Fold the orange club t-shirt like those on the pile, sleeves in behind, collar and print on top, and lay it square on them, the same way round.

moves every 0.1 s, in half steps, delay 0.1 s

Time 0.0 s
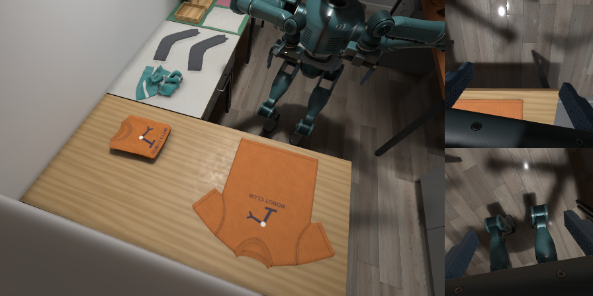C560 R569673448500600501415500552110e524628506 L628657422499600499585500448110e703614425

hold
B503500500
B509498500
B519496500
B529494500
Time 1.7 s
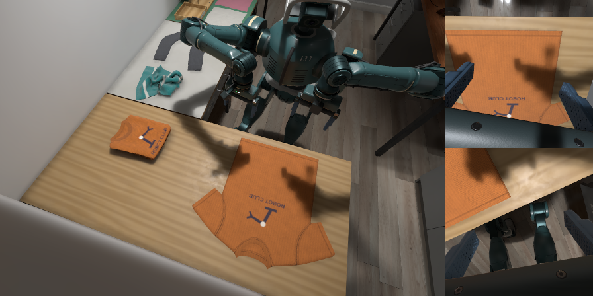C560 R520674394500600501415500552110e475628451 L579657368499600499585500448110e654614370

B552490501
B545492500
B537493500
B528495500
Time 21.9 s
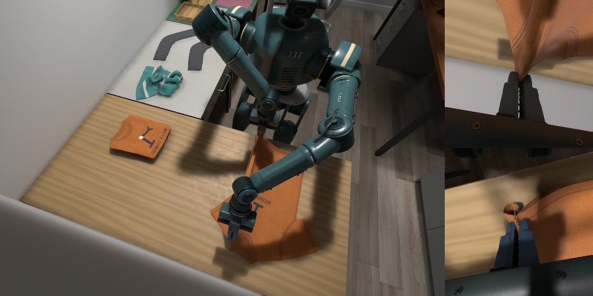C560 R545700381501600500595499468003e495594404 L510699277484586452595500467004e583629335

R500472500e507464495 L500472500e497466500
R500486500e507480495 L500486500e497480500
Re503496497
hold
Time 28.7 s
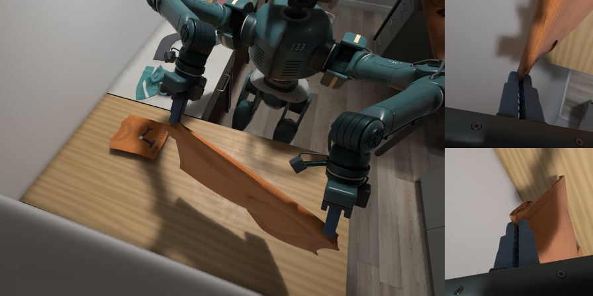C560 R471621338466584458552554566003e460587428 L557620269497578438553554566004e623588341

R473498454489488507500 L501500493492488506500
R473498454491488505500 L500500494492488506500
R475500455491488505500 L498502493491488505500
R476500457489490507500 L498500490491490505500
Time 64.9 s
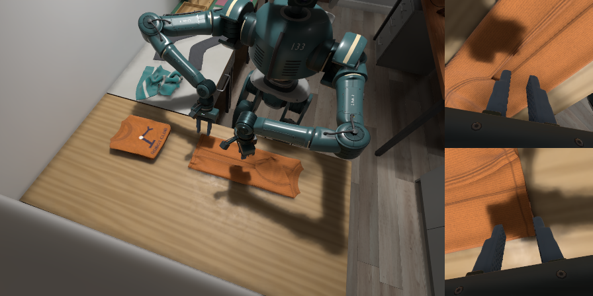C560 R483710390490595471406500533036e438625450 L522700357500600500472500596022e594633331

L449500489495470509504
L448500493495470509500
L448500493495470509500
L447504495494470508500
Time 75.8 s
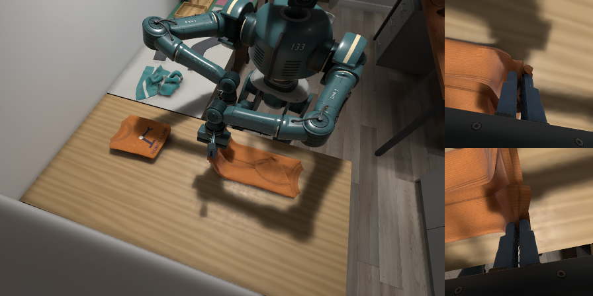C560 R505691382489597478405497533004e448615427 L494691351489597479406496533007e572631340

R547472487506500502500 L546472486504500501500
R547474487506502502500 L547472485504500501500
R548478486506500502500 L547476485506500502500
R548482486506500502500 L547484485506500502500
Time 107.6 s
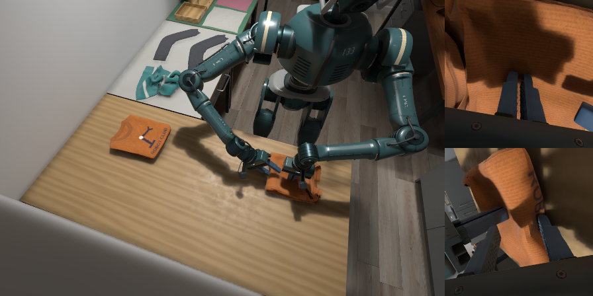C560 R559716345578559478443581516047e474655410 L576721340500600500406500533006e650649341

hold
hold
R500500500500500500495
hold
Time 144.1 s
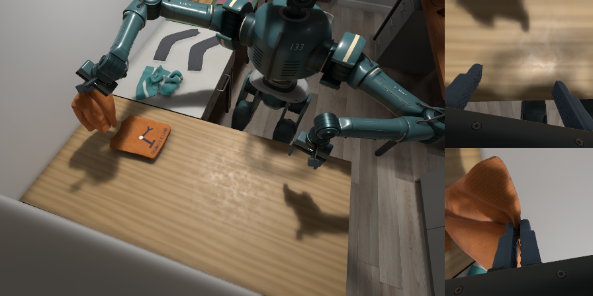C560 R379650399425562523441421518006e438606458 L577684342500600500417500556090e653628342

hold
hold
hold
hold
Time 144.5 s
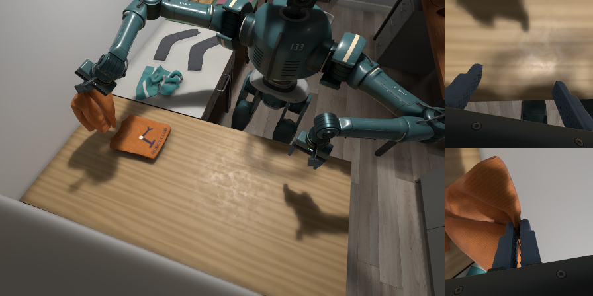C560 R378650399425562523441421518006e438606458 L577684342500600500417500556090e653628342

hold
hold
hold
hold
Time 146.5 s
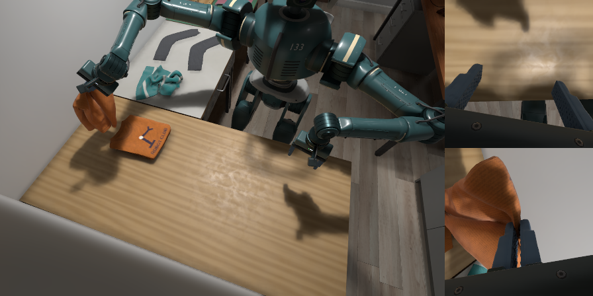C560 R381650398426563523440422518006e438606458 L577684342500600500417500556090e653628342

R525498492498500490500
R529498490498500490500
R532498490498500490500
R533498489496500489500e504488498
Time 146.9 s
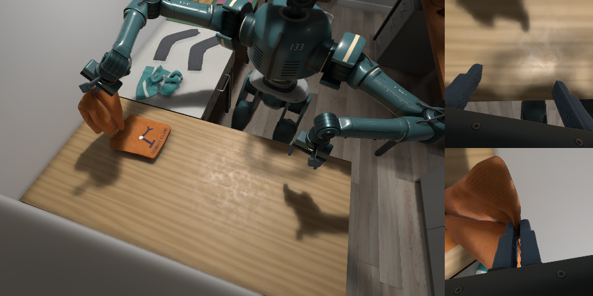C560 R387650396430568521435427520006e439605458 L577684342500600500417500556090e653628342

R533498489496500486500
R536498488496500486500
R537498487496500486500
R538498485496500486500
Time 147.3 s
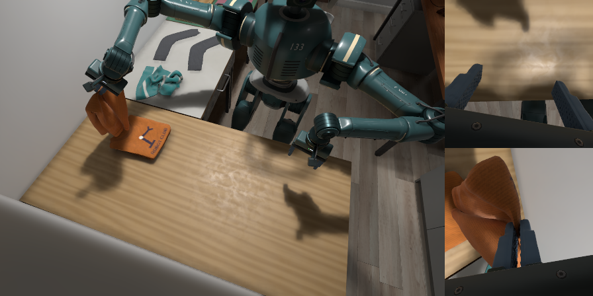C560 R394649394437575519428434522006e439604457 L577684342500600500417500556090e653628342

R540500487497500485500
R542500488496500483500
R543500486496500483500
R544500485494500482500
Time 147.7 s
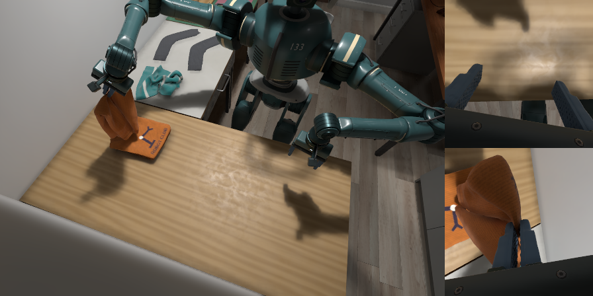C560 R402649391446582516421443524006e440603456 L577684342500600500417500556090e653628342

R544500485494502482500
R544500485494502482500
R545500483494500482500
R547500485495500481500
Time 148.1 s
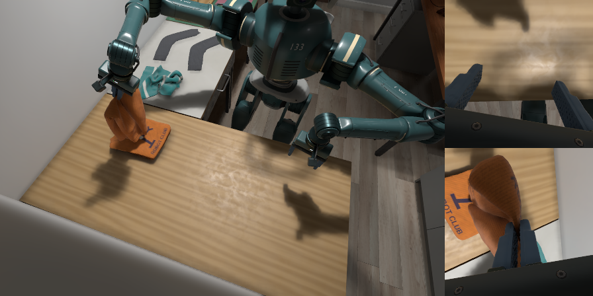C560 R411649388456589513415454526006e440603455 L577684342500600500417500556090e653628342

R546500486494500479500
R546502486494500479500
R544502485494500479500
R544504485494500479500
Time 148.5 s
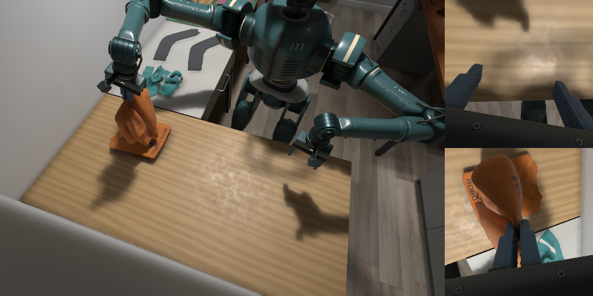C560 R422649384471595509409469528006e440603453 L577684342500600500417500556090e653628342

R544504485494500479500e503496497
R546504486494500479500e501500496
R544504485493500481500e500504497
R543506486494502479500
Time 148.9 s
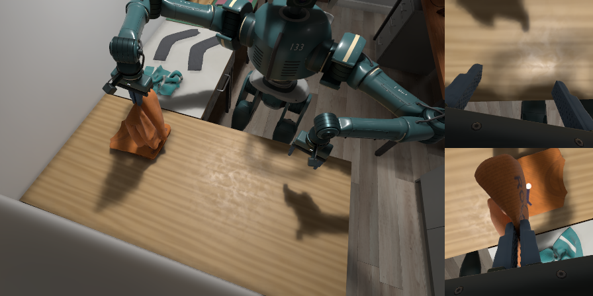C560 R431650381485599504406484529006e440603452 L577684342500600500417500556090e653628342

R540506487494502479500
R537506487494500479500
R537506487494500482500
R536506488494500482500
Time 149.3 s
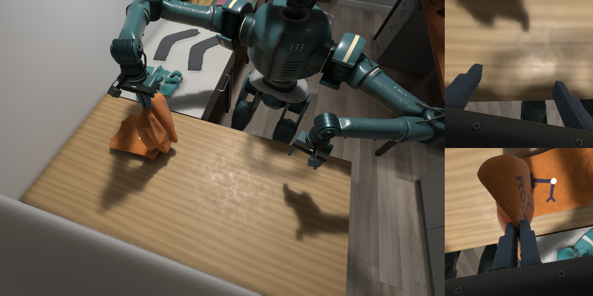C560 R439651378500600500405500530006e440605452 L577684342500600500417500556090e653628342

R536506488494500482500
R533506489494500482500
R532506490496500483500
R528506492496500486500
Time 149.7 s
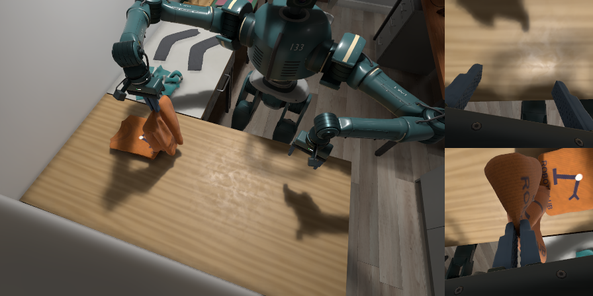C560 R447653375512599496406513530006e439607451 L577684342500600500417500556090e653628342

R526504491496500486500
R525506492496500486500
R522504492495500488500
R521504494496500489500
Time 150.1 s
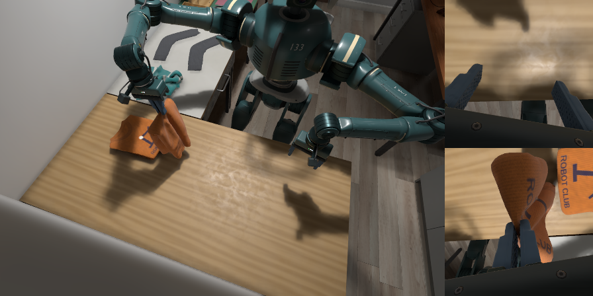C560 R452654373521598493407522530006e439609451 L577684342500600500417500556090e653628342

hold
R504502498500500497500
hold
R500498500
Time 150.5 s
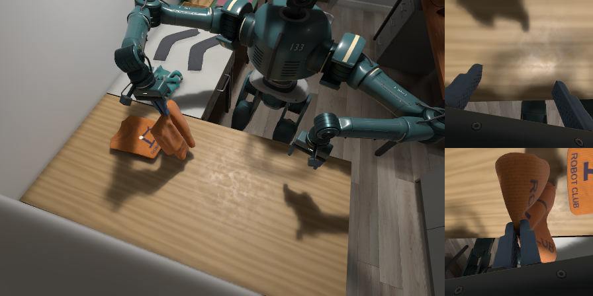C560 R454655372526596492408527530006e438610451 L577684342500600500417500556090e653628342

hold
hold
hold
hold
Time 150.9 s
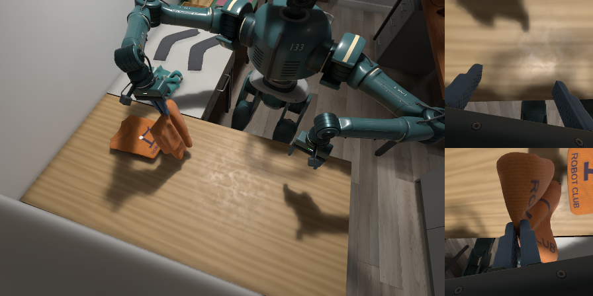C560 R454654372526596492408527530006e438610451 L577684342500600500417500556090e653628342

hold
hold
hold
hold
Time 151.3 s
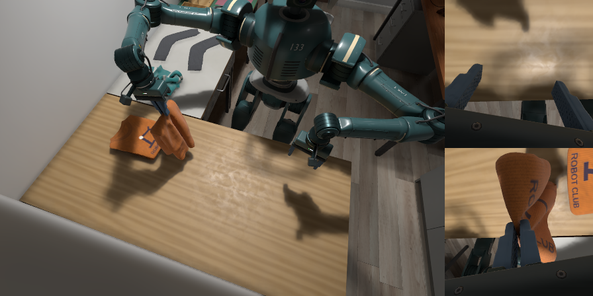C560 R454654372526596492408527530006e438610451 L577684342500600500417500556090e653628342

hold
hold
hold
hold
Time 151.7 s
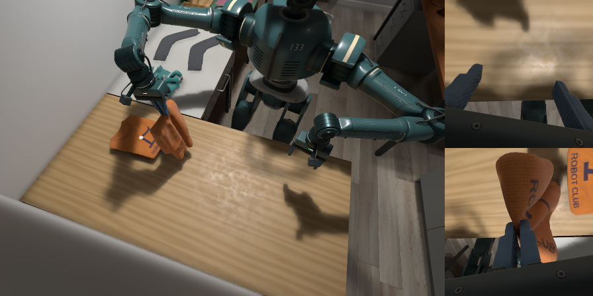C560 R454654372526596492408527530006e438610451 L577684342500600500417500556090e653628342

hold
hold
hold
hold
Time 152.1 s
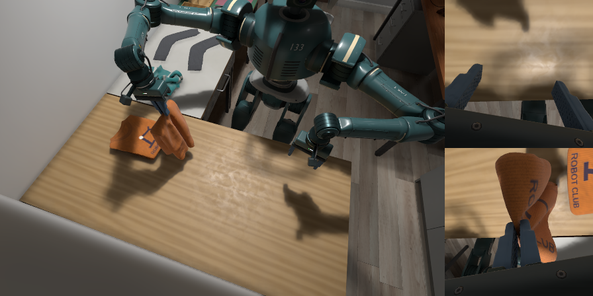C560 R454654372526596492408527530006e438610451 L577684342500600500417500556090e653628342

hold
hold
hold
R493502502 L500500497
R486506504502502501500e500494503 L501500493500498500497
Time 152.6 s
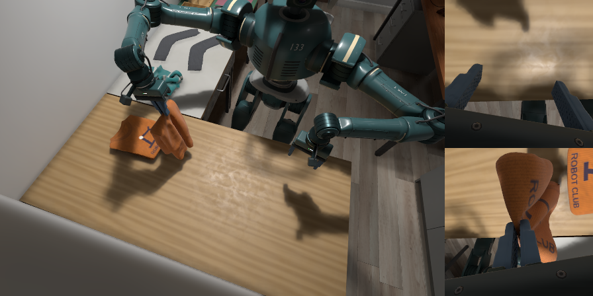C560 R454654372526596492408527530006e438610451 L577684342500600500417500556090e653628342

R482508506 L502500491500498503500
R485506506500500503500 L502500491500498503500
R485510506502500504500 L501500490500498503500
R485510506502500504500 L499500489
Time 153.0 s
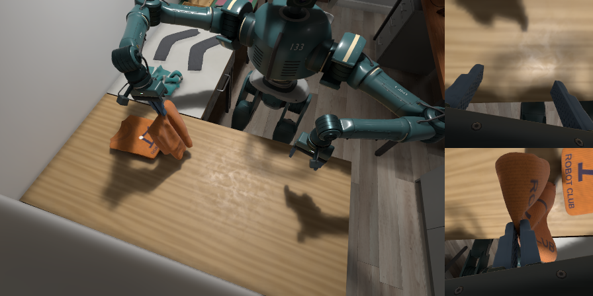C560 R452655373525596492408526531006e438610452 L578684341499600500417499555087e654628342

R486512504502500504500 L502500488500498503500
R486512504 L502500488
R489512504500500503500 L503500487500496503497
R492512504500500503500 L502500486500496503496
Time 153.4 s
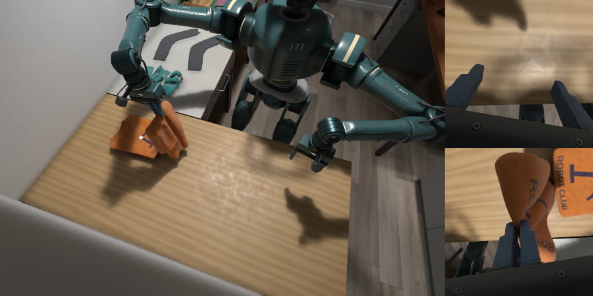C560 R449658374522597493408523531006e438610453 L578684338497600500416498554087e655628343

R496514502500500503500 L500500487
R498516499500500503500 L500500487500498503500
R501520498502500504500 L502500486499498504500
R507522498 L502500486499496504497
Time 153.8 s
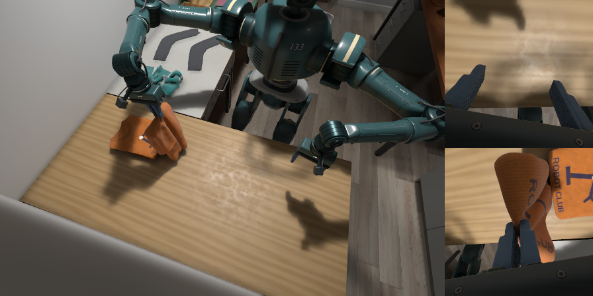C560 R447661375520598493407521531006e438611453 L578684335495600500415496552083e656628344

R514524496500500503500 L502500486500496503500
R515526494 L502500486500496503500
R518526494500500503500 L500500484500498506500
R519528493 L500500484500498506497
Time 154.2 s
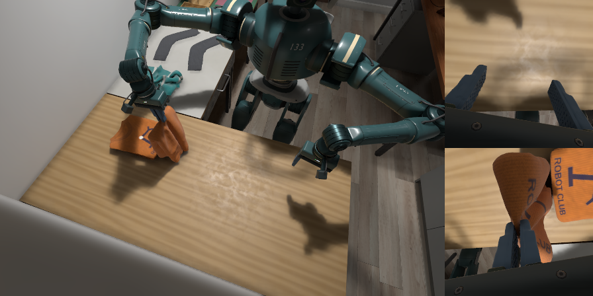C560 R449666374518598494407519531006e437613452 L578684332493600500414493550080e657629344

R522528492500500503500 L500500484500496503500
R522528492502500504500 L500500484500496503500
R525526492503500505500 L500500484500496506500
R528526492502500507500 L499500483500496506496
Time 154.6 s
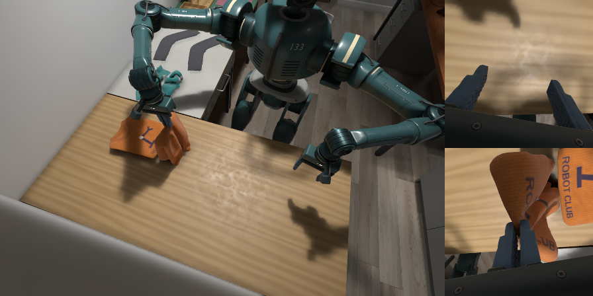C560 R453672373516599494406517531006e438614450 L578684329490599500413491548077e658629345

R529528490501500508500e507494480 L499500483500496506500
R529528490502500510500 L497500485500498506500
R533526489504500511500 L497502485500498506500
R536528488504500511500 L497500485500496506497
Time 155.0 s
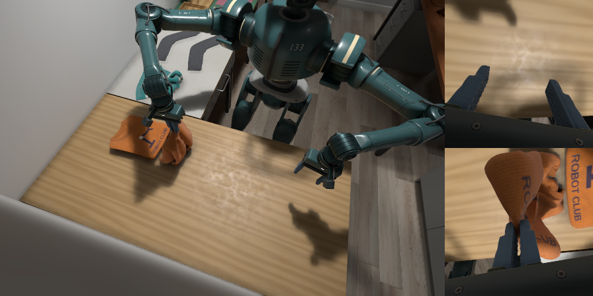C560 R459678371509599497406510531006e439614445 L578684325485599501412487546073e659629346

R537528490504500511500 L497500485500496506500
R535528490504500514500 L496500483502496504500
R535526490504500514500 L494500485502496504500
R535526490504500514500 L494500485500496506496
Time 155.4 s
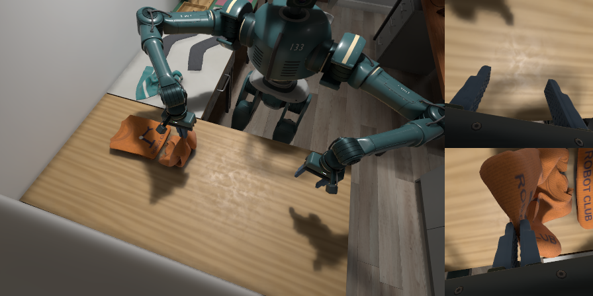C560 R467684368500600500405500531006e442614437 L577684322482598501412483543070e659629346

R535526490504500514500 L494502485500496506500
R533526491506500515500 L496502486502498507500
R532526490506500515500 L496502486502498507500
R532524490504500517500 L496504486502496507497
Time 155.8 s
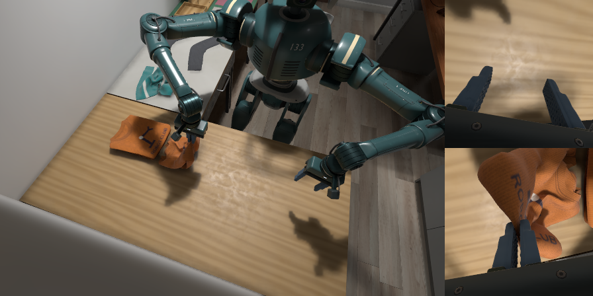C560 R474690366490599503406489531006e446614427 L576684319477597502411479541066e659630346

R532524490504500517500 L496504486500496506500
R532524490506500518500 L494504485500496506500
R532524490506500518500 L493504486502498507500
R532524490506500518500 L495504488502498507497
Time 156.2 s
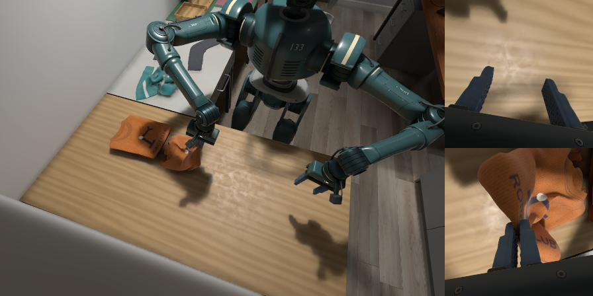C560 R481695364477597507408476530006e453615417 L575685316473596502411474538063e659630346

R529522490506500518500 L495504488502496507500
R529520490506500518500 L496506486502496507500
R529520493506500518500 L496506486502498507500
R529522493506500518500 L495506488502498507497
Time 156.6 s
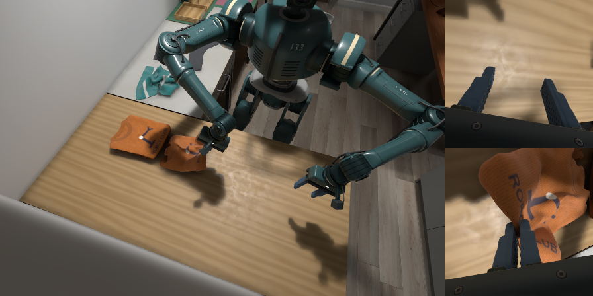C560 R487700362464593512412462529006e463617407 L574686313468595503412469536060e659631346

R528520492504500517500 L493504489500496506500
R526518491506500515500 L493504489500496506500
R525518492504500514500 L496506489502498507500
R525518492503500513500 L496508489502498507500
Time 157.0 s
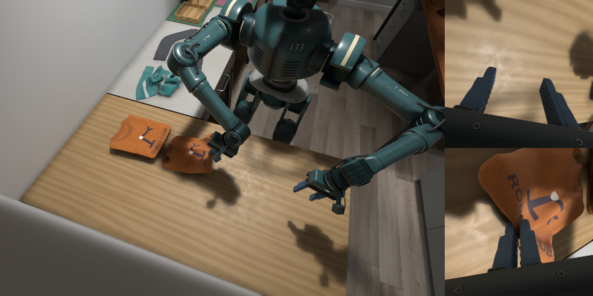C560 R493704360453587516417451527006e473620399 L572687310464593503413465534057e659632346

R525518492503500513500 L495506491502498507500
R524516494504500511500 L492504491503498505497
R522516495504500511500 L493506489502498504500
R521514494502500510500 L495506491500498506500
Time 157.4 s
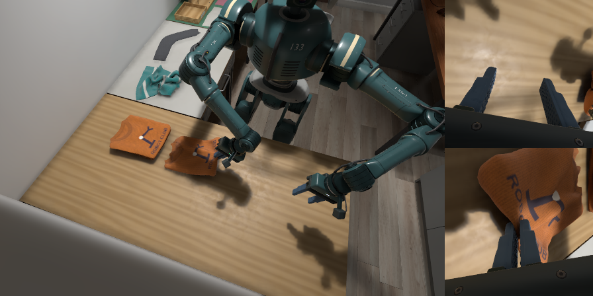C560 R498708358445582518422442526006e482625394 L571688308459591505414460532055e658632345

R521514494504500508500 L495506493502498507500
R521514494504500508500 L495506493503498505500
R519512493504500508500 L494506492502498504500
R518512494502500507500 L495504493502498504497
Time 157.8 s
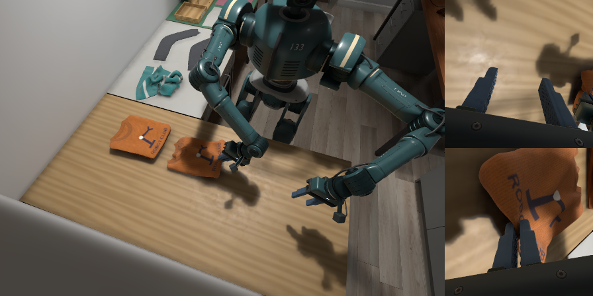C560 R502711357440577520427437524006e490629391 L570689306456589506415456530054e658633345

R517510496502500507500 L495504493500498506500
R517510496502498507500 L495504493500498506500
R515510494500498506500e521524497 L497506495502498504500
R514508496500500506500e517528499 L497504495502498504500
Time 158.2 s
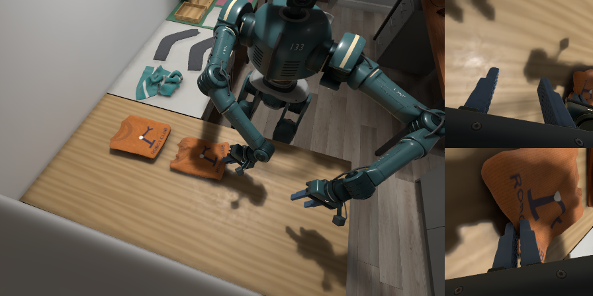C560 R506713356436574521430432523006e497633389 L569690305452588506416453528051e657634345

R513508497502500504500 L497504495
R511508496502500504500 L497504495500500503500
hold
R503502500 L498500499502500501500
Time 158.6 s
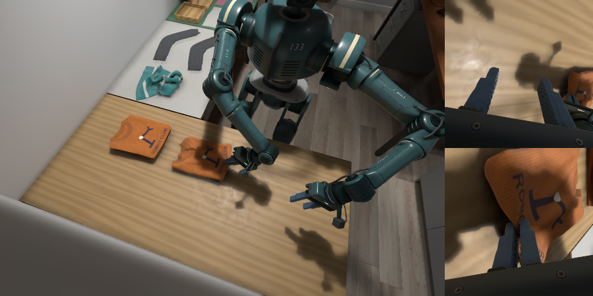C560 R508715355433571522432430522006e501637389 L568691304450587506417451527051e657634344

hold
hold
hold
R500500500500500503500 L494504500500500503500
R498500499500500503504 L487506503
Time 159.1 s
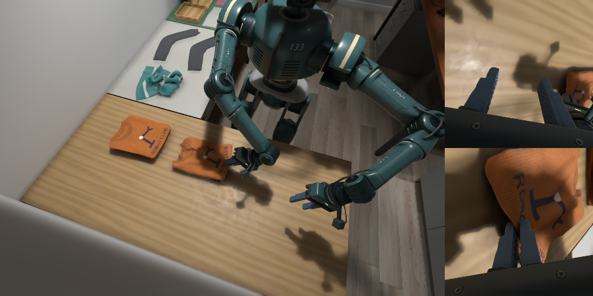C560 R509715355433571522433429522006e501638389 L568691304450586507418450527051e657634344

R501498498 L483508501500498506500
R501498498500500500506 L479508500500498506500
R503498500 L477508502500498506500
R503498500502500501506 L476510503500500506500
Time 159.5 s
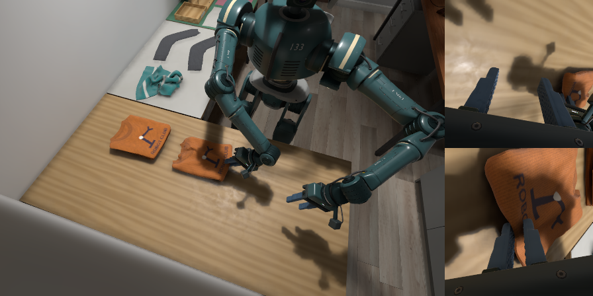C560 R509715355432570522434429522015e502638389 L565693304447584507419447526051e656635344

R503498500 L475512505499500507500
R503498500502500501507 L473512504501498508497
R504498498 L471512507501498508500e486504491
R507498498499500502508 L468512507501500508500e486502491
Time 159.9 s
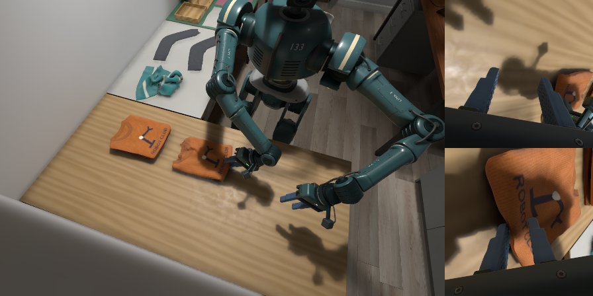C560 R509714354432569523434428521029e503638389 L559695305443582507422443525049e654637342

R510498498 L467512509501500508500
R510498498502500501507 L465514510501498508500
R514498496502500501500e513512500 L464516512501498508500
R517498496e513514500 L461516512501498508500
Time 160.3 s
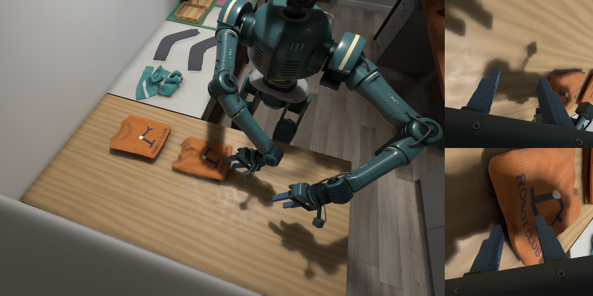C560 R511714354431569523435427521044e505638389 L552698307438578507425438524048e651638341

R517498496e514516499 L460516511501498508500
R518498497500500503500e513520503 L460516513499498510500
R521500500e510530506 L456518518499498510500
R523500504499498504503e510536506 L455518520499498510500
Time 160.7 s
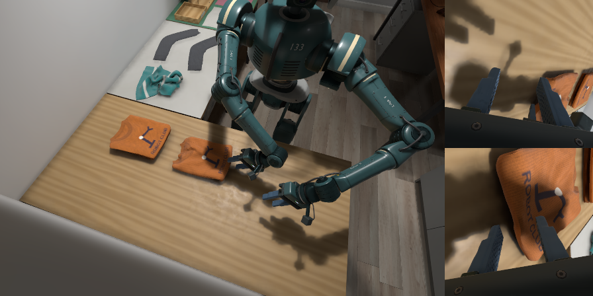C560 R515713353430568523436427521044e508642389 L544701310433574506429433523048e647642339

R523498507498496506500e506534508 L451518521499498510500
R524498509495494506500e504532508 L451520524499496510500
R521500512495494506500e502522507 L450518528501496511500
R516500516495492506500 L451518530501498511497
